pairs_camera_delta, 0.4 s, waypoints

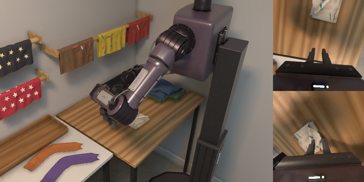R -43 110 1609, 5 93 37, -34 -33 88, 24. L -132 183 1413, 5 70 71, 83 36 -42, 23. Base. Camera 1822, 3 -84 -54

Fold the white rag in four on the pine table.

R: position x=-13 y=+3 z=+4 rotation rx=-5.9 ry=-13.6 rz=-12.8 grip=+3 | L: position x=-1 y=+0 z=+0 | base forward=+0 left=+0 turn_left=+0.0
